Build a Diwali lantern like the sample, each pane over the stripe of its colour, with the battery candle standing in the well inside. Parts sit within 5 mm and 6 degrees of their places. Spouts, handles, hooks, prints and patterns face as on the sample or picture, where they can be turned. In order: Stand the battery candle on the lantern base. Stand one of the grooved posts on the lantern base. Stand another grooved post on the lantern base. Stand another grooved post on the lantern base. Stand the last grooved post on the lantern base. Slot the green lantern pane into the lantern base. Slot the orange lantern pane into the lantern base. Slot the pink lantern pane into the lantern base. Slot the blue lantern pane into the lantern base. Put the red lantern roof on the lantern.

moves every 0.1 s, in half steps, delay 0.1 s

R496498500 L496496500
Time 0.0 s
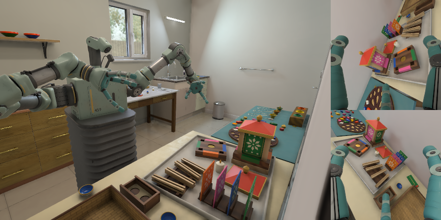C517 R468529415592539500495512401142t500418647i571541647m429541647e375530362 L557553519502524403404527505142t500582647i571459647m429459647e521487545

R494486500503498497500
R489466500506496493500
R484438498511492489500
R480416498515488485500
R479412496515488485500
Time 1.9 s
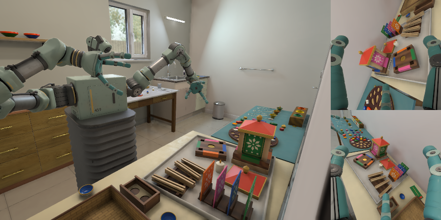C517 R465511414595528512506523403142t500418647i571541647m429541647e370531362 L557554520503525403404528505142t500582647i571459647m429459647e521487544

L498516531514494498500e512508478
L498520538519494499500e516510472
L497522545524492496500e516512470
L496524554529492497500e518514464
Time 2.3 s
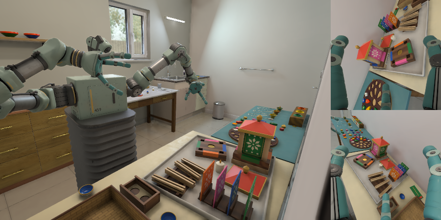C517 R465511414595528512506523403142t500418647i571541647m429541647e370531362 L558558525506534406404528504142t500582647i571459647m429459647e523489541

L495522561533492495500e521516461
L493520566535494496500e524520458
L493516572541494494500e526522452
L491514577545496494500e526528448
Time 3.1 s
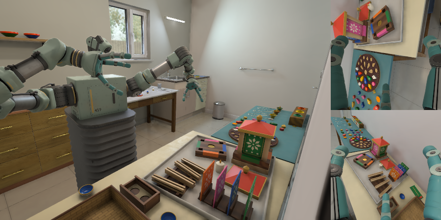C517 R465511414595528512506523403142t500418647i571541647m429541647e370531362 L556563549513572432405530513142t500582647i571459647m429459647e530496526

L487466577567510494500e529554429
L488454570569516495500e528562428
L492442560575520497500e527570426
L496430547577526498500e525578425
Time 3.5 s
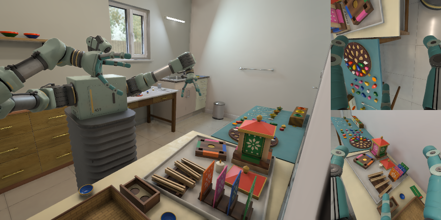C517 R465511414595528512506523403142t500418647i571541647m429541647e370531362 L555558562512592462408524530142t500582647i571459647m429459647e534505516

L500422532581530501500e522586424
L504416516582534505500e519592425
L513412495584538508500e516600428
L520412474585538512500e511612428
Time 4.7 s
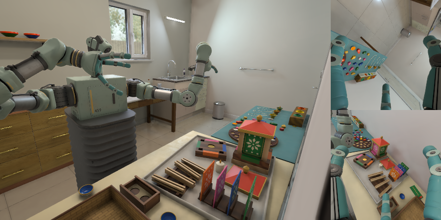C517 R465511414595528512506523403142t500418647i571541647m429541647e370531362 L573525537531557577434455560142t500582647i571459647m429459647e536558489

L571494286541560444500e472596490
L565500267527568441500e475576493
L553506248513578443500e479560496
L538512233497586447500e485538495
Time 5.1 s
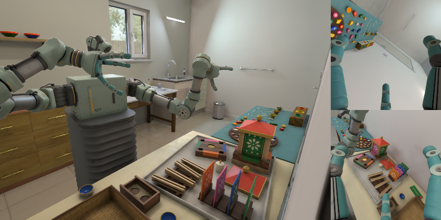C517 R465511414595528512506523403142t500418647i571541647m429541647e370531362 L585524502569526568443461573142t500582647i571459647m429459647e532572488

L518522222485592454500e488528496
L494538216476596464500e493518499
L469560218469596478500e496510500
L445586228465594495500e499506503
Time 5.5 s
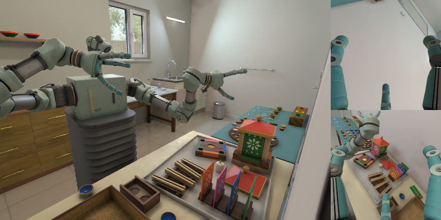C517 R465511414595528512506523403142t500418647i571541647m429541647e370531362 L588529456597511524479477595142t500582647i571459647m429459647e530576487

L428616249467590514500e503500507
L417642281469582535500e509492511
L425654330475566549500e517482519
L441648384480548560500e521472524
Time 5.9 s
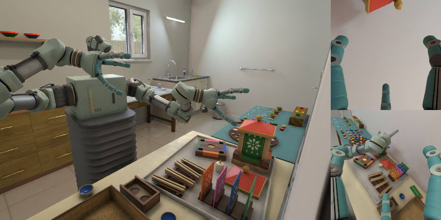C517 R465511414595528512506523403142t500418647i571541647m429541647e370531362 L576550417595523477525494597142t500582647i571459647m429459647e530576488

L464632435486528564500e525464529
L483610475488512566500e526460532
L497588503492500564500e526456532
L504570520493494561500e526454530
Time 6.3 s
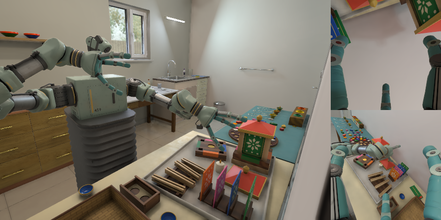C517 R465511414595528512506523403142t500418647i571541647m429541647e370531362 L571572408578551464535512593142t500582647i571459647m429459647e534571493

L506554530494488559500e524454531
L506544536493486557500e521458530
L505532539494484552500e518462527
L506524541492482549500e516466528
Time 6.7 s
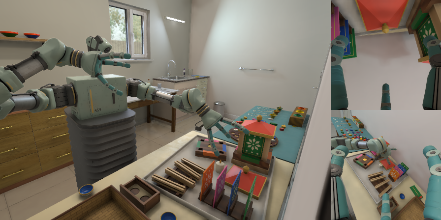C517 R465511414595528512506523403142t500418647i571541647m429541647e370531362 L572581413561572467523524594142t500582647i571459647m429459647e538564498

L504516540493482546500e513470525
L500510537492482542500e511474521
L498504536493482540500e510474518
L496502532493482535500e508476520
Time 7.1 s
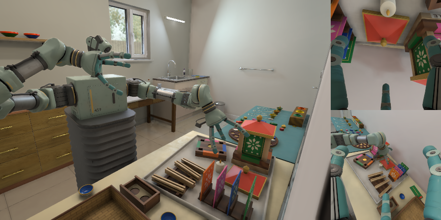C517 R465511414595528512506523403142t500418647i571541647m429541647e370531362 L572584419546583469507532595142t500582647i571459647m429459647e540559503

L494498528494484533500e507478517
L495498524494486528500e505482513
L494496522496488526500e504486509
L494494518496490521500e503488507
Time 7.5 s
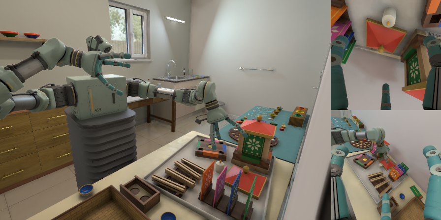C517 R465511414595528512506523403142t500418647i571541647m429541647e370531362 L571584423534589470493535594142t500582647i571459647m429459647e541556506

L495494515496492517500e502490506
L496494510496494512500
L497494508499496509500
hold
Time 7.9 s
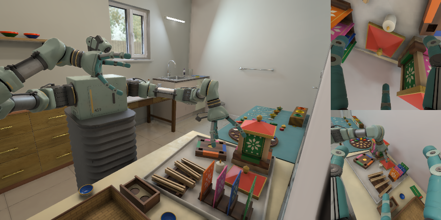C517 R465511414595528512506523403142t500418647i571541647m429541647e370531362 L570584425528591469486535593142t500582647i571459647m429459647e542554508

hold
hold
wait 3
L495494504
hold
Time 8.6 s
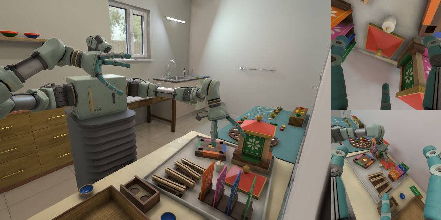C517 R465511414595528512506523403142t500418647i571541647m429541647e370531362 L570584425527592470486535593142t500582647i571459647m429459647e542554508

hold
hold
hold
L498516501498498501500
L498538501
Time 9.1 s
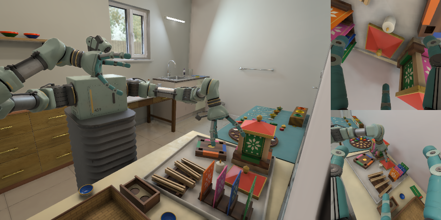C517 R465511414595528512506523403142t500418647i571541647m429541647e370531362 L570584425527592470486535593142t500582647i571459647m429459647e542554508

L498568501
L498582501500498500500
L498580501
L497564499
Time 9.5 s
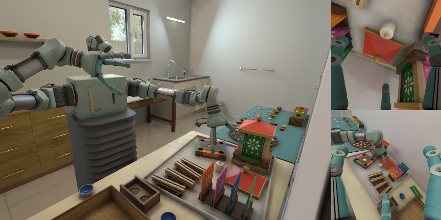C517 R465511414595528512506523403142t500418647i571541647m429541647e370531362 L570596425527592470484535592142t500582647i571459647m429459647e541561509

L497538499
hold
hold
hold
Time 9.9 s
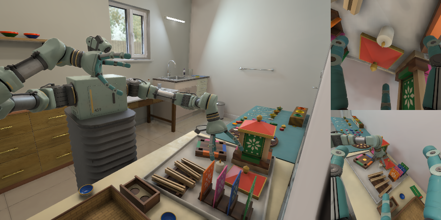C517 R465511414595528512506523403142t500418647i571541647m429541647e370531362 L570601425527592470484535592142t500582647i571459647m429459647e540564510

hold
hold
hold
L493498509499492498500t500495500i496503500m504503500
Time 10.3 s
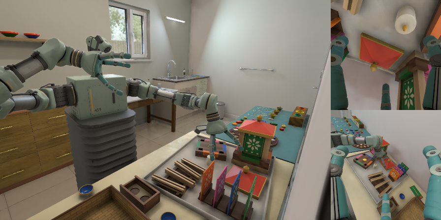C517 R465511414595528512506523403142t500418647i571541647m429541647e370531362 L570601425527592470484535592142t500582647i571459647m429459647e540564510

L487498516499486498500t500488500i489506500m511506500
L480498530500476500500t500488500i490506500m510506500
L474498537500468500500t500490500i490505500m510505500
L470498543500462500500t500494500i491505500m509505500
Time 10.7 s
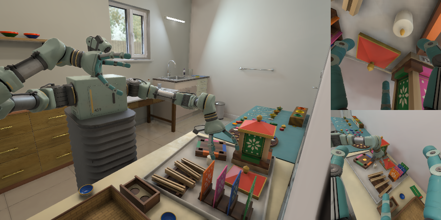C517 R465511414595528512506523403142t500418647i571541647m429541647e370531362 L568601428530591473475535590122t500569647i560465647m440465647e541563512

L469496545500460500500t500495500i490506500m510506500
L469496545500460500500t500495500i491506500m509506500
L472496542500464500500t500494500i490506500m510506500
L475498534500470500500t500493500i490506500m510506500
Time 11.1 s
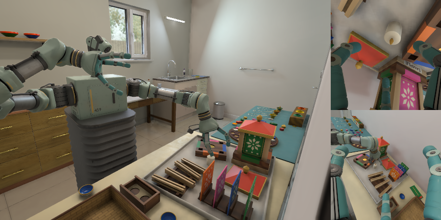C517 R465511414595528512506523403142t500418647i571541647m429541647e370531362 L564601435536591480456536583101t500562647i549472647m451472647e542561516

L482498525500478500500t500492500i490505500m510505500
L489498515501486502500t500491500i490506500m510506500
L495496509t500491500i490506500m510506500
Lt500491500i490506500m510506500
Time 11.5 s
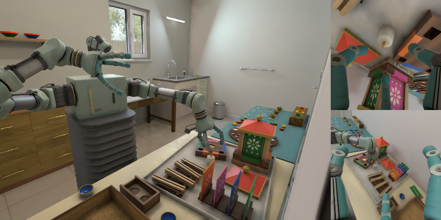C517 R465511414595528512506523403142t500418647i571541647m429541647e370531362 L562601438537591483448535578076t500552647i537479647m463479647e542560517

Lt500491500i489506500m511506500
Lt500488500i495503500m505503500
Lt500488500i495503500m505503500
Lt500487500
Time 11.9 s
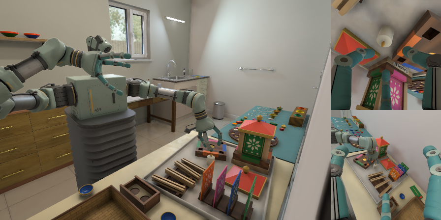C517 R465511414595528512506523403142t500418647i571541647m429541647e370531362 L562601439537592484448535578054t500539647i529484647m471484647e542560517

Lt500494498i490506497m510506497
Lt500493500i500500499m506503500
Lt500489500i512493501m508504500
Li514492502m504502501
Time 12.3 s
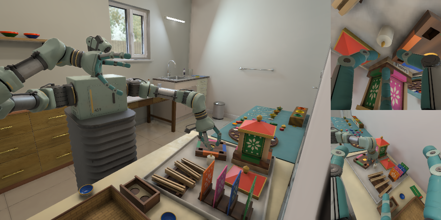C517 R465511414595528512506523403142t500418647i571541647m429541647e370531362 L562601439537592484448535578040t500529647i526485646m479488646e542560517

Li513492501
Lt500497500i511493499
hold
hold
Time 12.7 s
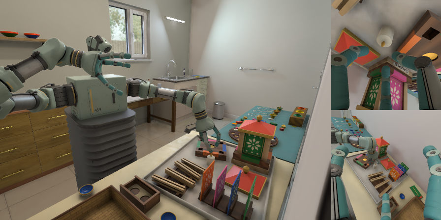C517 R465511414595528512506523403142t500418647i571541647m429541647e370531362 L562601438537592484448535578044t500521647i542476647m482489647e542560517

hold
Li501500500
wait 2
L498504501499506498500
L499512503499512498500
L499520503499520498500
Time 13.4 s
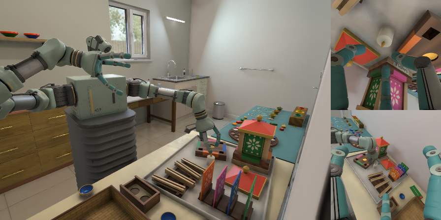C517 R465511414595528512506523403142t500418647i571541647m429541647e370531362 L562601438537591483449535578046t500521647i544475646m482489647e542561518

L500526504500522500500
L499532503500522500500
L501536502500520500500
L501542502
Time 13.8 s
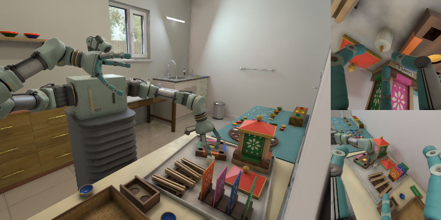C517 R465511414595528512506523403142t500418647i571541647m429541647e370531362 L562606439535591479458535584046t500521647i544475646m482489647e541564521

L501544502
L498542501
L498538501
L498526501
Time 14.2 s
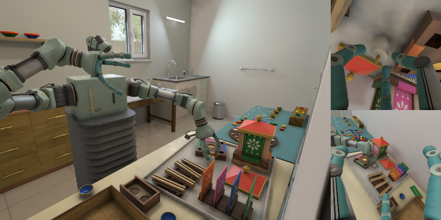C517 R465511414595528512506523403142t500418647i571541647m429541647e370531362 L562613439534591478462535585046t500521647i544475646m482489647e540568522

hold
hold
hold
hold
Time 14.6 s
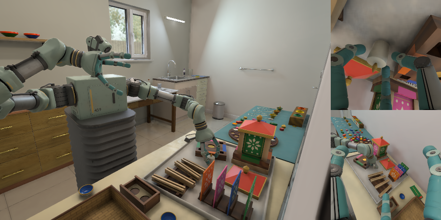C517 R465511414595528512506523403142t500418647i571541647m429541647e370531362 L562616439534591477462535585046t500521647i544475646m482489647e540569522

Lt500491500i489506500m508505500
hold
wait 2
Lt500498499i494503500m504502499
Lt500496499i491505500m506502498
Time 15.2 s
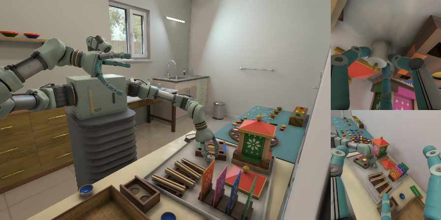C517 R465511414595528512506523403142t500418647i571541647m429541647e370531362 L562616439534591477462535585030t500513647i536480647m488494647e540569522

Lt500495498i489506499m508503497
Lt500495498i487507498m510503496
Lt500494497i486508496m511503495
Li485509496m512503495
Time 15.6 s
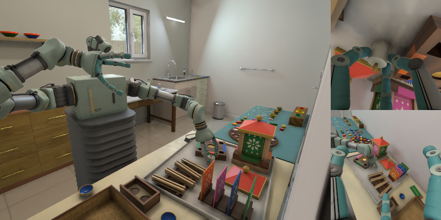C517 R465511414595528512506523403142t500418647i571541647m429541647e370531362 L562616439534591477462535585027t500512647i534480647m489494647e540569522

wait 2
L496474502
L498450505
L504428526500496500500
L512426556500492500500
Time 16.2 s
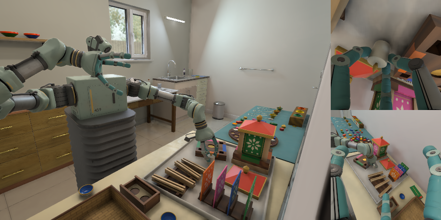C517 R465511414595528512506523403142t500418647i571541647m429541647e370531362 L562612439534591477462535585027t500512647i535481647m489494647e541567522

L521442593501486502500
L529460620499482503500
L532476634499478503500
L531486630499478503500
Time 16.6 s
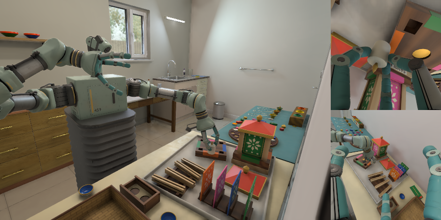C517 R465511414595528512506523403142t500418647i571541647m429541647e370531362 L566603453535592480455535582027t500512647i535481647m489494647e541560537

L522500606499482503500
L516510574499488503500
L508514540501494502500
L503508518
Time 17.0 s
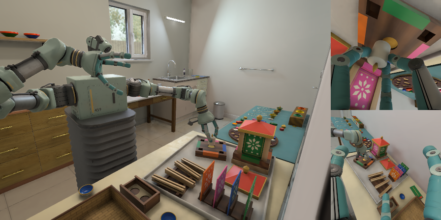C517 R465511415595528512506523403142t500418647i571541647m429541647e370531362 L570604469535592482447535577027t500512647i535481647m489494647e539558549

hold
hold
hold
L496506500
L497516499
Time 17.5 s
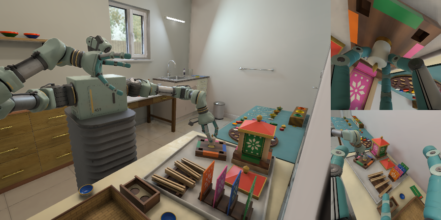C517 R465511414595528512506523403142t500418647i571541647m429541647e370531362 L570605471535592483447534577027t500512647i535481647m489494647e539558550

L497524499
L497522499
L498514501
L498506501
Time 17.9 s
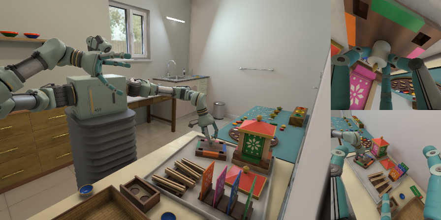C517 R465511414595528512506523403142t500418647i571541647m429541647e370531362 L570609470535592483447534577027t500512647i535481647m489494647e538560550

L498500501
hold
hold
Lt500510500i509495500m492496500
Lt500509498i515492500
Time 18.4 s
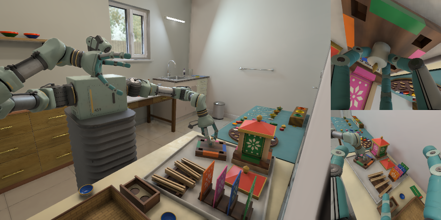C517 R465511414595528512506523403142t500418647i571541647m429541647e370531362 L570609470535592483447535577028t500513647i535480647m488494647e538560550

Lt500509497i516491500m493496499
Lt500506499i511494499m494496499
Lt500502501i500499499m498498500
Lt500500502i495502499m500499500
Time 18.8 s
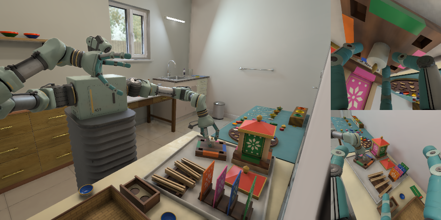C517 R465511414595528512506523403142t500418647i571541647m429541647e370531362 L570610470535592483447534577052t500523645i549472647m481490646e538560550

Lt500498502
hold
hold
hold
hold
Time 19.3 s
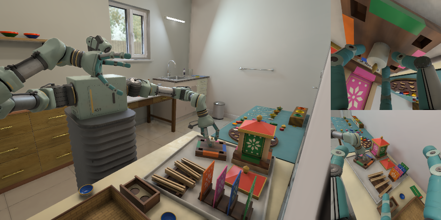C517 R465511414595528512506523403142t500418647i571541647m429541647e370531362 L570609470535592483447534577046t500521647i544475647m482489646e538560550

L498474501
L497448499498498501500
L494420492
L486412476500494504500
L469436441499486509500
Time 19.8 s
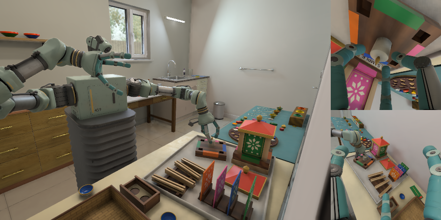C517 R465511414595528512506523403142t500418647i571541647m429541647e370531362 L570602470535592483446535576046t500521647i544475647m482489646e539556548

L453470409500476515500
L443502383498470520500
L438516372498468522500
L436520368498468522500
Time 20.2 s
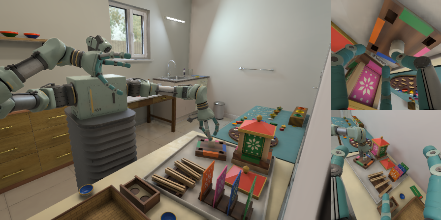C517 R465511414595528512506523403142t500418647i571541647m429541647e370531362 L564597456529595486434530569046t500521647i544475647m482489646e543555531

L435520369498468522500
L435520371498468522500e486510358
L436520373497468523500
L438522377498468522500
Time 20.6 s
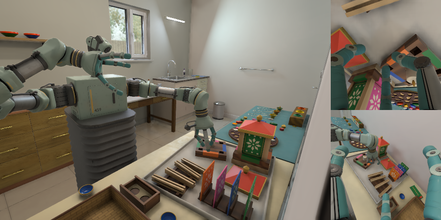C517 R465511414595528512506523403142t500418647i571541647m429541647e370531362 L554601435519598490420521556046t500521647i544475647m482489646e541556508

L443520383498470520500
L451516403498474516500
L463512427496480512500
L476506458
